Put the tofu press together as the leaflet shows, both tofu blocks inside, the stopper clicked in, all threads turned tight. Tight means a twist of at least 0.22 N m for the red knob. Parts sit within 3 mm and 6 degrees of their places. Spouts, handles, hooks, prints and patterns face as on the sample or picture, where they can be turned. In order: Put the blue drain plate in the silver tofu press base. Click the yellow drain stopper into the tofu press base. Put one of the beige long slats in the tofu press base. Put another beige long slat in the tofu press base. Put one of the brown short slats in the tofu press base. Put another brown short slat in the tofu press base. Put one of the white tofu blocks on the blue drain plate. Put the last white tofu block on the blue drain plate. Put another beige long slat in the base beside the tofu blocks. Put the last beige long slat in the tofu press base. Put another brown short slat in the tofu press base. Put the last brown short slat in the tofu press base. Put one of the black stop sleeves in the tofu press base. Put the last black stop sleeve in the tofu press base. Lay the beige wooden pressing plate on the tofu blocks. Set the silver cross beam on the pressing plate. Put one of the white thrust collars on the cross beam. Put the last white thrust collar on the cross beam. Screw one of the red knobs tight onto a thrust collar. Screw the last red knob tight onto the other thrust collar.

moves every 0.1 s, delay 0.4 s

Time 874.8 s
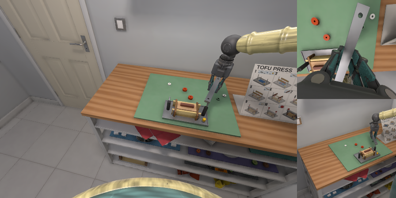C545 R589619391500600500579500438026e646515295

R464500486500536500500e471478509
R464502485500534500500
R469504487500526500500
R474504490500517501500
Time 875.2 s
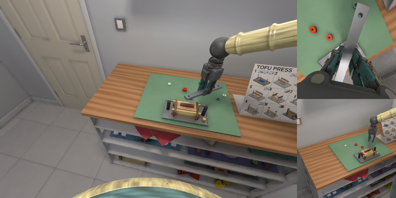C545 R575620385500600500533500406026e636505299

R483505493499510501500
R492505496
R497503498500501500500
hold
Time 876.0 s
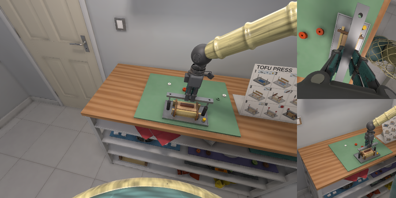C545 R555623378500600499476499403026e618493305

R499508500
R499511500
R500512500
R500512500
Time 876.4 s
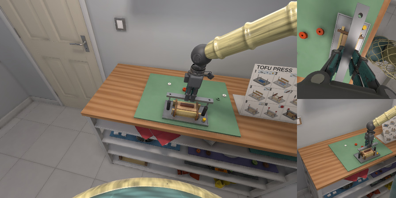C545 R555623378500600500476500403026e618493305

R499510500e500506506
R499508500
R500505500
R500502500
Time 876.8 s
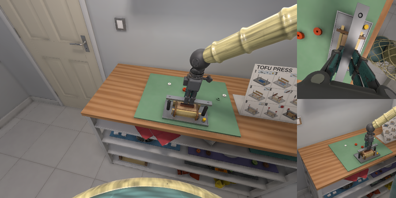C545 R555629378500600499476499403026e617495308

hold
hold
R499501500
R499503500
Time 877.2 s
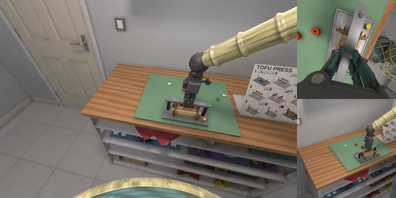C545 R555632378500600500476500403026e617497310

R500504500
R500503499
hold
hold
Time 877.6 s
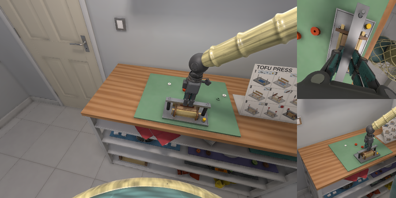C545 R555633378500600500476500403026e617497310

hold
R499500500500500500511
hold
R500500500
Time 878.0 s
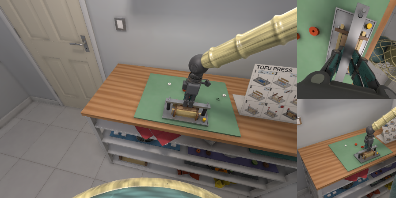C545 R555634378500600500476500403026e616497311

hold
R500496500
R499489501
R497484509
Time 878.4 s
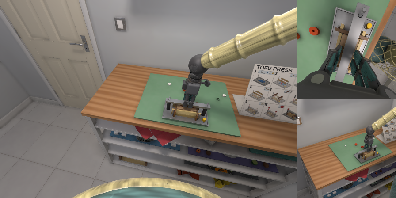C545 R555634378500600500476500403037e616497311

R494483522
R491488537e491509516
R489497550e485517526
R487505557e480523533
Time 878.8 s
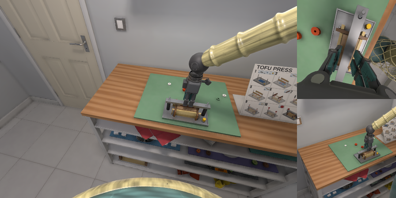C545 R555631378500600500476500403037e616497310

R486509558e477526535
R487510557e475527534
R487510557e474529532
R487511557e473532532
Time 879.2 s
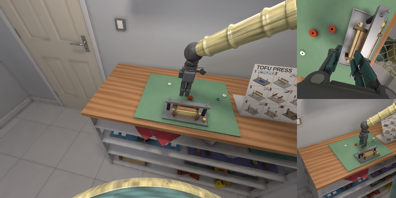C545 R551628396500600499476499403037e613500316

R487513557e472534531
R488516553e472535529
R489519545
R492521534
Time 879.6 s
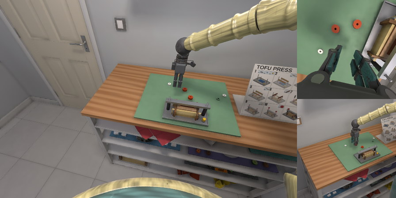C545 R546632421500600499476499403037e602512331

R495521523
R497519513
R498514505
R499507501
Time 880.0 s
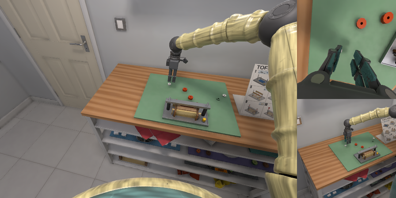C545 R542639443500600498476498403037e591528344

hold
hold
R500500500
hold
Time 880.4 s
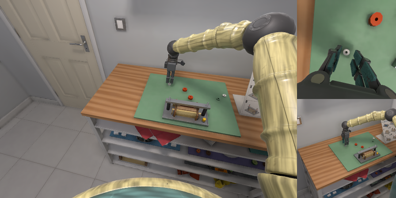C545 R541647448500600499476499403037e585536349

R500503500
R500508500
R500512500
R500514500
R500512500
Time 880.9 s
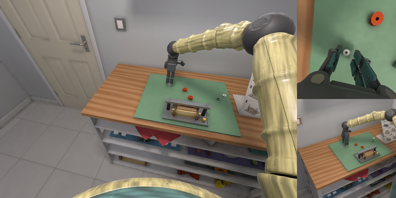C545 R541647448500600500476500403037e585536349

R500508500
R500504500
hold
hold
